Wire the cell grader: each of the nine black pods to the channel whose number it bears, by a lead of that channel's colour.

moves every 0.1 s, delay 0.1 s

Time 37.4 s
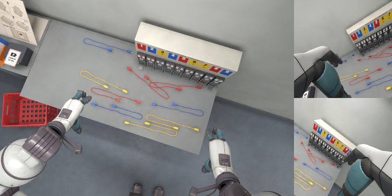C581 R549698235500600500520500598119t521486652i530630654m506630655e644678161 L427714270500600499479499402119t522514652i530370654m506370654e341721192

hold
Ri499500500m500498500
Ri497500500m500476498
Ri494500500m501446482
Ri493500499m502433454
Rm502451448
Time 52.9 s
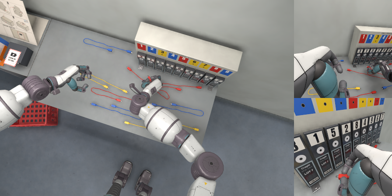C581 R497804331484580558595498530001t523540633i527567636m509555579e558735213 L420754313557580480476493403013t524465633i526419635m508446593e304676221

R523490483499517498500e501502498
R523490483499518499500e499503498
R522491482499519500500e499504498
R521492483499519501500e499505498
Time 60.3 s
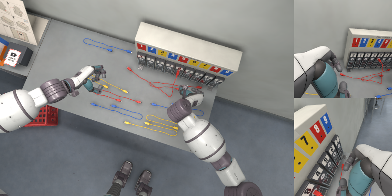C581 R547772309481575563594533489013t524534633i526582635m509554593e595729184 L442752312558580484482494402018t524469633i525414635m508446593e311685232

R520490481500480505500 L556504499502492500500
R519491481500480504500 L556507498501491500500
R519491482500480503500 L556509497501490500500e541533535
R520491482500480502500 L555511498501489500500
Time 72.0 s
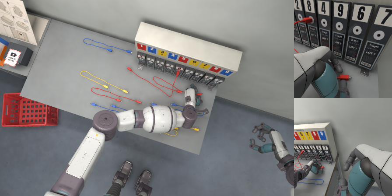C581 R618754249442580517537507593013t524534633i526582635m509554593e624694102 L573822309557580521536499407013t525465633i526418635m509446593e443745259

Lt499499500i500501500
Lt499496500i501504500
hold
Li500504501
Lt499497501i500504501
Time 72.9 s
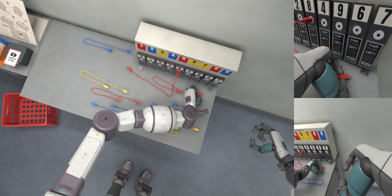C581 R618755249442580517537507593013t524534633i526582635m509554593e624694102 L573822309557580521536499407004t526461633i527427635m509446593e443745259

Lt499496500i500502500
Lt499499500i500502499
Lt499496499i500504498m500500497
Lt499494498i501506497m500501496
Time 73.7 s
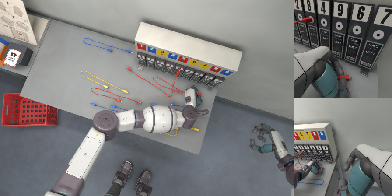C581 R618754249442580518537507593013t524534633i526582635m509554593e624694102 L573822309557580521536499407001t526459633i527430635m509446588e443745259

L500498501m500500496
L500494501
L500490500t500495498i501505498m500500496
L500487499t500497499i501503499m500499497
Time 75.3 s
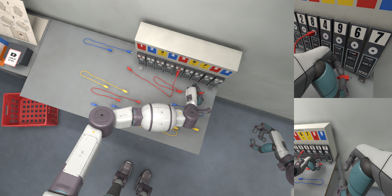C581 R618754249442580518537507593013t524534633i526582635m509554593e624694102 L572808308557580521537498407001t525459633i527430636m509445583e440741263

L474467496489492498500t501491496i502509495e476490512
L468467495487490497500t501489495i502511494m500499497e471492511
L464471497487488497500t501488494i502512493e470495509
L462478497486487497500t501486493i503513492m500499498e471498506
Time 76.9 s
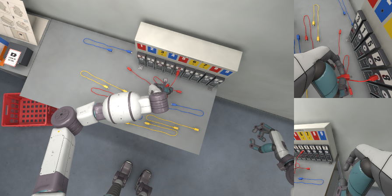C581 R618755249442580518537507593013t524534633i526582635m509554593e624694102 L519785312565572526576441474000t525458633i531431636m509444579e399745264

L473507522497483493500t503484492i500517490e497533471
L475508527498484494500i503516490e504530472
L482507532499486495500e514526477
L491506533499490496500i503516490e522521482
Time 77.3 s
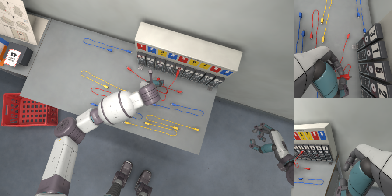C581 R618754249442580518537507593013t524534633i526582635m509554593e624694102 L508787322564567537574433495000t525458633i529431636m509444579e397759252

L499504529e524513489
L503501523501498500500e519503498
L504501512
L502500504t503485493i503515491
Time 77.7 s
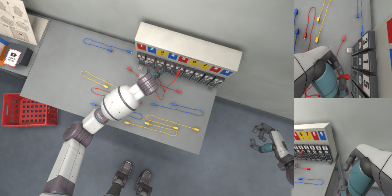C581 R618754249442580518537507593013t524534633i526582635m509554593e624694102 L507788334563566541572431500001t525458633i527431636m509444579e405765247

Lt503486494i503513492
L500499500t502491496i501510495m500500499
Lt502493497i499508495
hold
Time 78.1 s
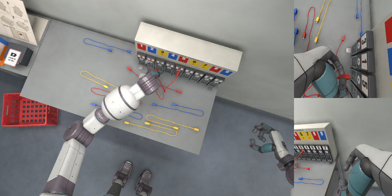C581 R618754249442580517537507593013t524534633i526582635m509554593e624694102 L507788334563566542572431500001t525458633i528431636m509444578e406765248

hold
L502501503503505499500
L503502505505509498500
L503503506506511498500t501491496m500500501
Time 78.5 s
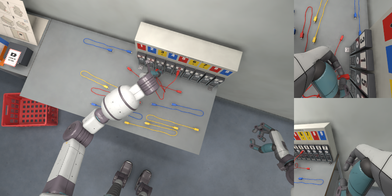C581 R618755249442580517537507593013t524534633i526582635m509554593e624694102 L508789335565564540572431495001t526459634i527431636m509444578e406765248

L503502506505511498500t501492497
L502501504503508499500t501490496i502509495
Lt501491496
Lt501492497i501508496
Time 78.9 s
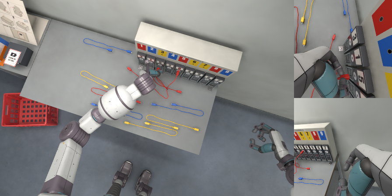C581 R618755249442580517537507593013t524534633i526582635m509554593e624694102 L509789337571561535569430482001t526459633i527431636m509444579e401764247

L500500500
hold
L500500501501499500500
L501501502
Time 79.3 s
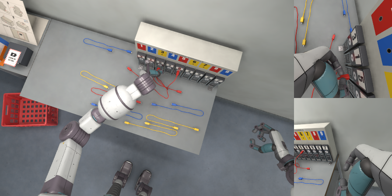C581 R618755249442580517537507593013t524534633i526582635m509554593e624694102 L509789337571561535569430482001t526459634i527431636m509444579e401764247

L501501503501499499500
L501500505
L501500505500500500500
L502500506
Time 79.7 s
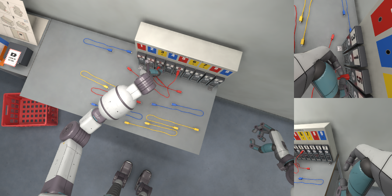C581 R618755249442580517537507593013t524534633i526582635m509554593e624694102 L510789338571560537569429482001t526459634i527431636m509444579e402765247

L502500506
L502500505
L501500504t502490496i502509495
Lt502488495i502511494
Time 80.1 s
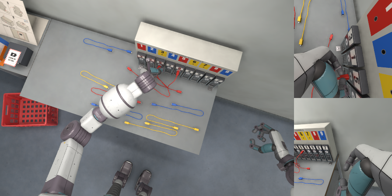C581 R618754249442580518537507593013t524534633i526582635m509554593e624694102 L510789340571560537569430482001t525459633i527431636m509444579e403764248

Lt502487494i502512493
Lt503485493i503514492
L501500503t504481491i504518489
L501500502t505473484i506525482
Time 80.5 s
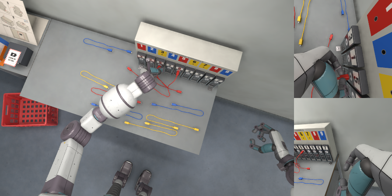C581 R618754249442580518537507593013t524534633i526582635m509554593e624694102 L510789340571560537569430482001t525458633i528431636m509444579e403764248

Lt505472484i505526481
L500500501t505471483
hold
L500500503i506527481
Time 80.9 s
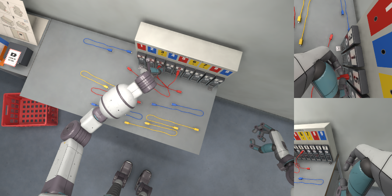C581 R618754249442580518537507593013t524534633i526582635m509554593e624694102 L510789340571560537569430482000t525458634i527431636m509444579e403764248

L501500505499500500500
L502500506
L502500507e502495506
L502500508
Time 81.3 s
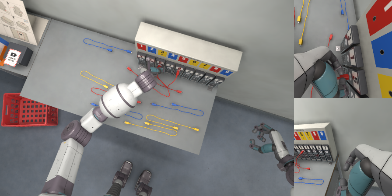C581 R618754249442580518537507593013t524534633i526582635m509554593e624694102 L511789340571560536569429482000t525458634i527431636m509444579e404764248

L502499510
L503499510
L503499510
L502500507t505473484i506528479
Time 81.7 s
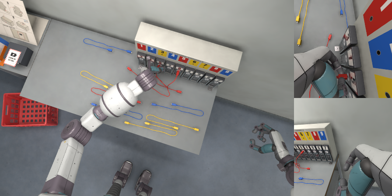C581 R618754249442580518537506593013t524534633i526582635m509554593e624694102 L511789342571560536569429482000t523456632i527430637m509444579e404763250

hold
hold
hold
hold
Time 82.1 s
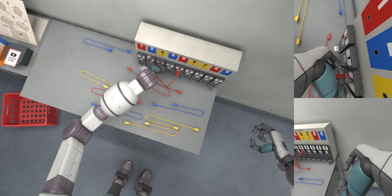C581 R618754249442580518537507593013t524534633i526582635m509554593e624694102 L511790343571560536569429483000t521456632i527430637m509444579e405762250

hold
hold
Lt507475485i506527480
L500499502t503487494i502514492
Lt500501500i500501500
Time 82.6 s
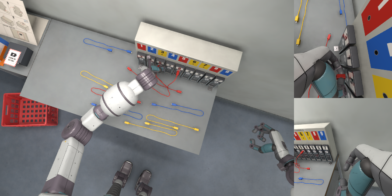C581 R618754249442580518537507593013t524534633i526582635m509554593e624694102 L511790343571560536569429482000t521456632i527430637m509444579e405762250

Li501500500
L500500501t500501500i500499500
hold
Lt501501500i500499499
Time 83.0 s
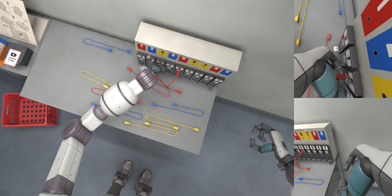C581 R618755249442580517537507593013t524534633i526582635m509554593e624694102 L511789343571560536569429482001t520458632i527428637m509444579e405762250

Lt501505500i500495499m500500501
Lt502508501i499491498m500501507
L500500498501499500500t503507501i499493499m500502509
L499501496502497500500t502502500i499498499m500502509
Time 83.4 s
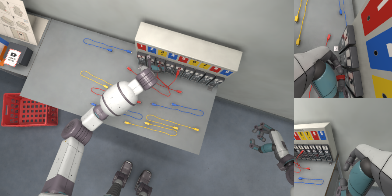C581 R618755249442580517537507593013t524534633i526582635m509554593e624694102 L511789343571560537569429482010t522464633i526422636m509445583e405762250

L499502494503496499500t501498500i500501500m500500507
L499501494503496499500t500496500m500500505
L499499496
Lt501498500
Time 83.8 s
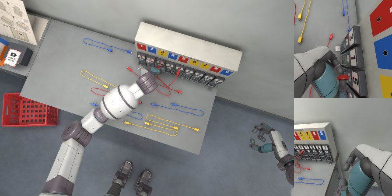C581 R618755249442580517537507593013t524534633i526582635m509554593e624694102 L511790341570558542569430483009t523463633i526421635m509446592e404765248

hold
L500501500m500500501
hold
hold
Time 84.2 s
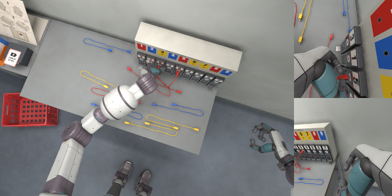C581 R618755249442580517537507593013t524534633i526582635m509554593e624694102 L511790341569558543569430484007t524461633i526421635m509446593e404765247

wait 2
Lt500501500i500501500
L500500499t500497500i500504500
L500501497t500496500i501505500
Li501505500
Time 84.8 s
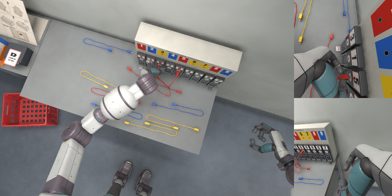C581 R618755249442580517537507593013t524534633i526582635m509554593e624694102 L511790341569558543569430484005t524461633i526424636m509446593e404765247

Lt500502500i501505500
Li501505500
Li500505500
Lt500497499i500502499
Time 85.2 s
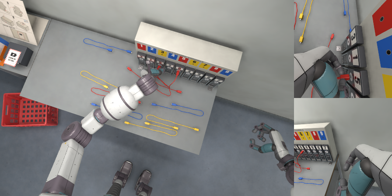C581 R618755249442580517537507593013t524534633i526582635m509554593e624694102 L511790340569558542569430484003t524461633i528430636m509446593e404765247

L501499500t501490496i501507495m500500497
Lt502484493i503512492m500501496
Lt502484493i503513492
Lt502482492i503516490m500500496
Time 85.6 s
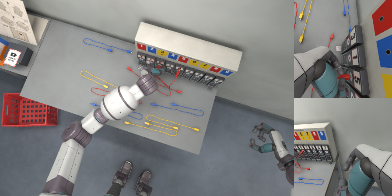C581 R618755249442580517537507593013t524534633i526582635m509554593e624694102 L511790340569558542569430484000t525458632i529431635m509447590e404765247

L500499500498501500500t503476487i503523484m500500496
L499498500496502501500t503475486i503524483m500500496
L499498500494502502500t504472484i505526481m500500496
L500499501494502502500m500500496
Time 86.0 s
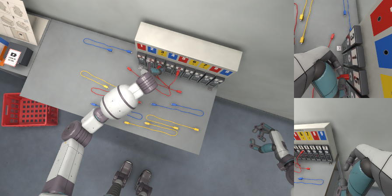C581 R618754249442580517537507593013t524534633i526582635m509554593e624694102 L511790340570560539569430485000t524458633i527430636m509447585e404765248

L501499502i506527481m500500496
L501499504
L502500505m500499498
L502500506
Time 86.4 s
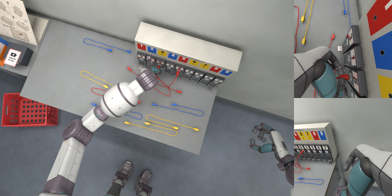C581 R618755249442580517537507593013t524534633i526582635m509554593e624694102 L510790340569563536570430487000t522457633i527430636m509447581e406763249

L503500507
L503500508i506527479m500498498
L503500509
L503500509
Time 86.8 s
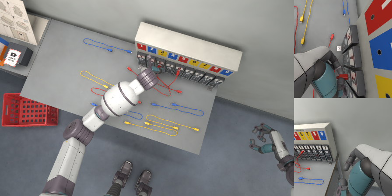C581 R618754248442580518537507593013t524534633i526582635m509554593e624694102 L511790341569563536570430487000t521456632i527430637m509445579e407763250

Lt509475486
Lt508474486i506527480
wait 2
L501500505
L500500502e498497503
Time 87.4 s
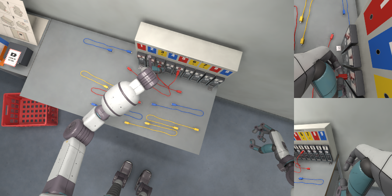C581 R618754248442580518537506593013t524534633i526582635m509554593e624694102 L511790342569563536570430487000t520456631i527429637m509444578e407763250

L500499502498499501500
L500499502495498502500
L501499502494498502500
L501499502494498502500
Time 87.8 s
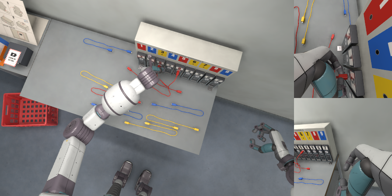C581 R618754249442580518537507593013t524534633i526582635m509554593e624694102 L511790341568565535571430490000t520456632i527430637m509444578e408761251

L501500503
L501500505
L501501506
L501500508
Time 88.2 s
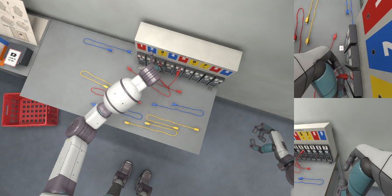C581 R618755249442580517537507593013t524534633i526582635m509554593e624694102 L511789341566567532572431495000t520456632i527430637m509444578e411760252

L502500509
L502500510
L503500511
L502501510
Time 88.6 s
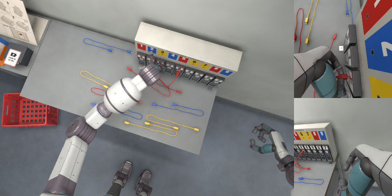C581 R618754248442580518537507593013t524534633i526582635m509554593e624694102 L512789342566567533573431495000t520456632i527430637m509444578e411760253

hold
hold
hold
L501500504t507480490i505522486
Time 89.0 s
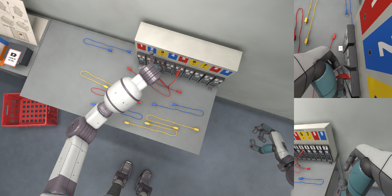C581 R618754248442580518537506593013t524534633i526582635m509554593e624694102 L512789342566568533573431495000t519455631i527430637m509444578e412760253

L500500501t502493497i501508496
L500500500500500500500t500501500i500500501
Li500499500
Lt500501500i500499500
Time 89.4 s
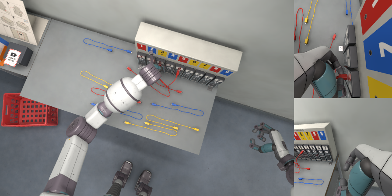C581 R618755249442580517537507593013t524534633i526582635m509554593e624694102 L511789342566568533573431495000t519457632i527429637m509444578e411760253

L500500499i500499499
L496497494t500502499i499497499
L491494488t502507501i499492499m500501504
L487491478500501501500t504512501i499488498m500502509e480505494
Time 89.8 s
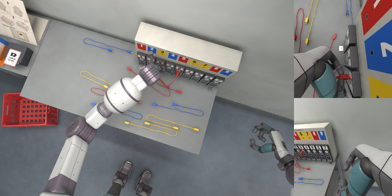C581 R618755249442580517537507593013t524534633i526582635m509554593e624694102 L511789341566568533573431495002t519458632i527427636m509444578e410760252

L485492470501503502500t504508501i499492499m500502509e476506492
L487493466502509505500t503502501i500497500m500501509e475504493
L490495465503514508500i500501500m500500506e476501497
L493496467503516509500t501498500e478497500
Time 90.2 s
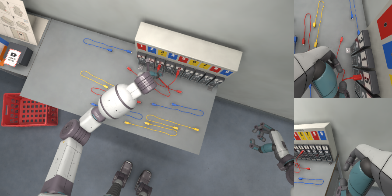C581 R618755249442580517537507593013t524534633i526582635m509554593e624694102 L505786330565569530575434490016t523468633i526417635m509446588e401763249

L494498470504516510500i500501500m499499502
L496497473505517509500t500499500
L498499473506517509500m500500501
L498499474506517508500
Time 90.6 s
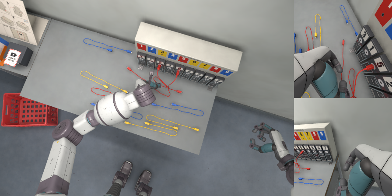C581 R618754249442580518537507593013t524534633i526582635m509554593e624694102 L503785316561576520578446468013t524466633i526418635m508446592e393761249

L499498475507517508500
L499498476507517507500e482492503
L501499475508517506500e482492503
L502499475508517505500e483493501
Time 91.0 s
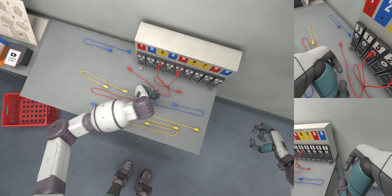C581 R618755249442580517537507593013t524534633i526582635m509554593e624694102 L502784305556581514572460444013t524465633i526418635m509446593e386759250

L504500475509516504500e485495499
L507500475509516503500
L510503475509517503500
L517505479509517502500
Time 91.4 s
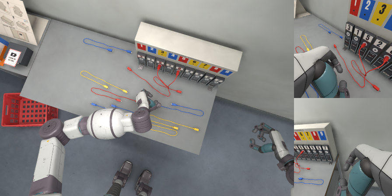C581 R618754249442580517537507593013t524534633i526582635m509554593e624694102 L503784294554583512558473423013t524465633i526418635m509446593e379757250

L523509486509517501500
L527514498510517500500e502498503
L529518510510517499500e503496505
L529522522509517498500e503496505
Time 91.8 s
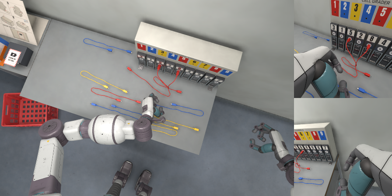C581 R618755249442580517537507593013t524534633i526582635m509554593e624694102 L512788288554583510538487408013t524465633i526418635m509446593e379757250

L529524530509516497500e505497505
L527528536507513497500e510499505
L525531537505509497500e516502504
L521530534e520504502
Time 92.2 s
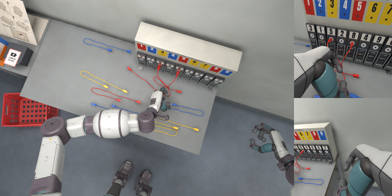C581 R618755249442580517537507593013t524534633i526582635m509554593e624694102 L524799299558581508516498401013t524465633i526418635m509446593e382755252

L517529528e521505500
L512525520
L507521513
L502514507
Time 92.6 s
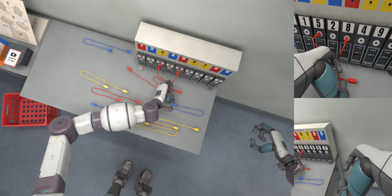C581 R618754249442580517537507593013t524534633i526582635m509554593e624694102 L532810311560580507511500401013t524465633i526418635m509446593e391757253

hold
L500500501500500500500
hold
hold
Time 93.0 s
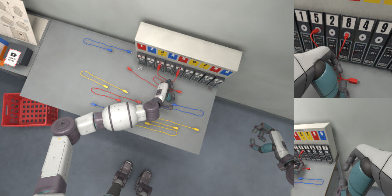C581 R618754249442580517537507593013t524534633i526582635m509554593e624694102 L533814312560580507512500401013t524465633i526418635m509446593e392758252

L507503501
L515505502500499500500
L519508502
L520510503500499500500e522504500
